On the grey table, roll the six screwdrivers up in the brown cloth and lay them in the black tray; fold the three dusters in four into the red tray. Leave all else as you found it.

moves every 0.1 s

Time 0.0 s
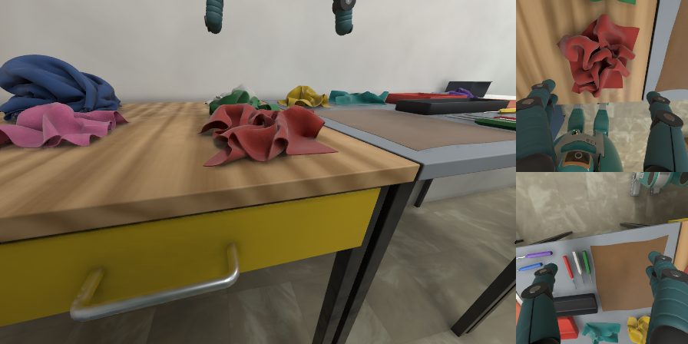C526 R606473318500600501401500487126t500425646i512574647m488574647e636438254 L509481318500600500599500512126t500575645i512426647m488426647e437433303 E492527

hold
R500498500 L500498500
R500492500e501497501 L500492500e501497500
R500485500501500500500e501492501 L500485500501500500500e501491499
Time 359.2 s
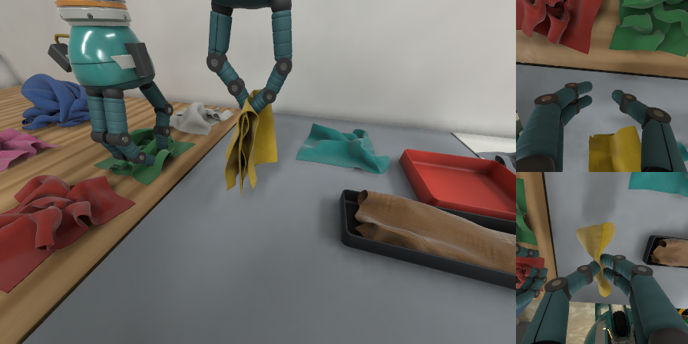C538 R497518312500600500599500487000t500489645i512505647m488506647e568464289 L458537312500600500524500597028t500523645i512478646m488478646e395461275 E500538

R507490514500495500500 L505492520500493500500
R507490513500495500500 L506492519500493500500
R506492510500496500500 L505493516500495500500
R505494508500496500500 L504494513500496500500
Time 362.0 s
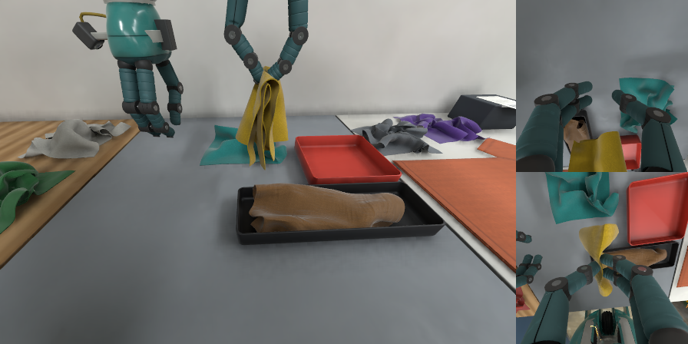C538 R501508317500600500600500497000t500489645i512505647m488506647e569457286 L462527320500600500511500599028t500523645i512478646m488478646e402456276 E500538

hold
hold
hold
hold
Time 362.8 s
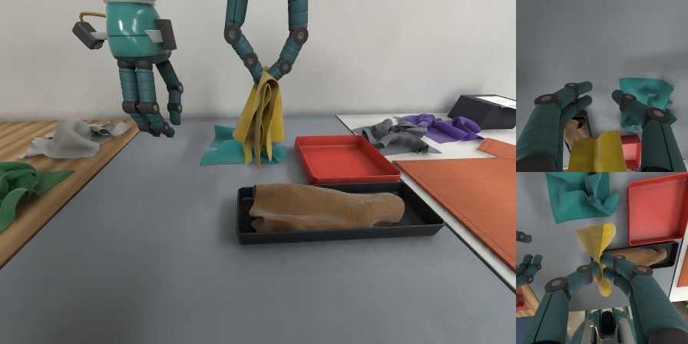C538 R501508317500600500600500497000t500489645i512505647m488506647e569457286 L462527320500600500511500599028t500523645i512478646m488478646e402456276 E500538

hold
hold
hold
hold
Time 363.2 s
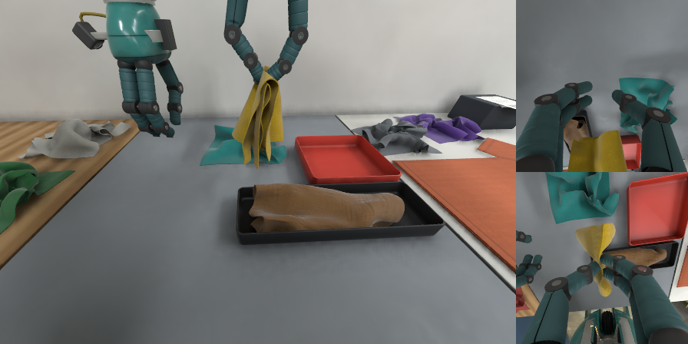C538 R501508317500600500600500497000t500489645i512505647m488506647e569457286 L462527320500600500511500599028t500523645i512478646m488478646e402456276 E500538

hold
hold
hold
hold
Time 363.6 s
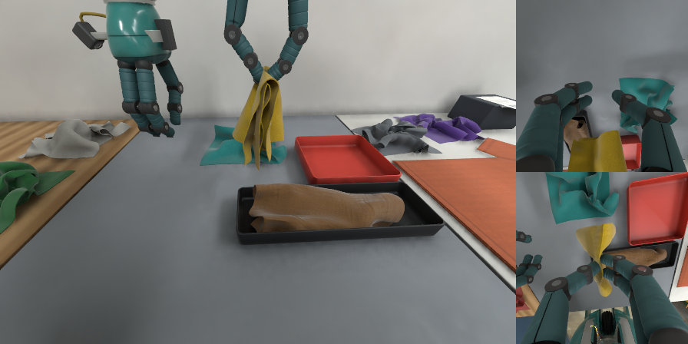C538 R501508317500600500600500497000t500489645i512505647m488506647e569457286 L462527320500600500511500599028t500523645i512478646m488478646e402456276 E500538

R502501503500499501500
R504503507500498503500
R506505511500498504500
R507506514500497505500
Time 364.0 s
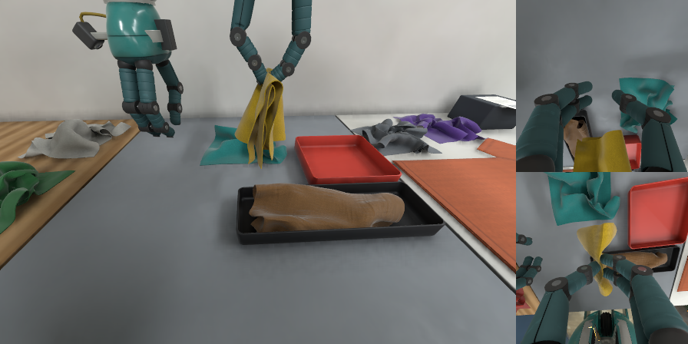C538 R503509319497600500600503500000t500489645i512505647m488506647e571458286 L462527320500600500511500599028t500523645i512478646m488478646e402456276 E500538

R507506515500497505500
R508506515500497505500
R509507513500497506500
R510509512500497506500
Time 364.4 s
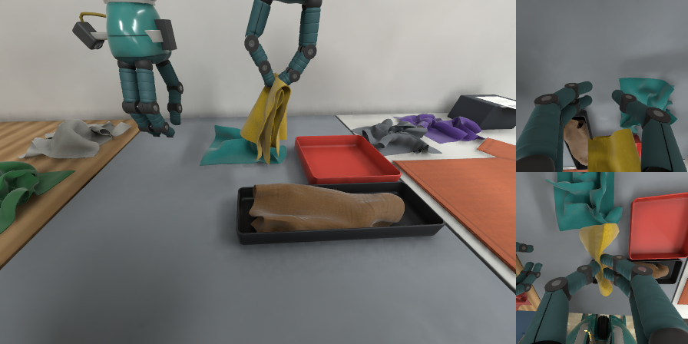C538 R506512326489599499599511504000t500489645i512505647m488506647e575461285 L462527320500600500511500599028t500523645i512478646m488478646e402456276 E500538

R510509511501498507500
R511509509500499507500
R513510506500500507500
R514511504500500507500
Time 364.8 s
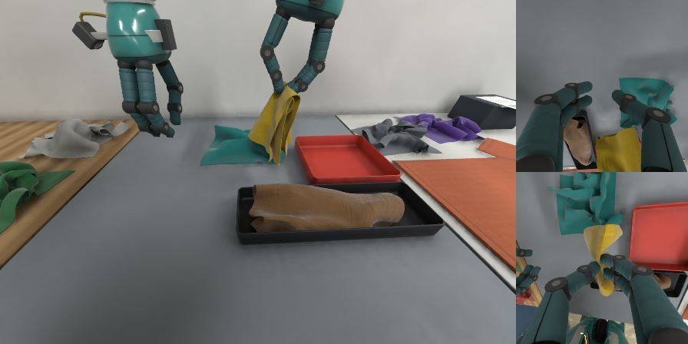C538 R510515330480598499598520506000t500489645i512505647m488506647e581466283 L462527320500600500511500599028t500523645i512478646m488478646e402456276 E500538

R515511503500500507500
R515511502499500506500
R515510501499500504500
R515509501500500503500
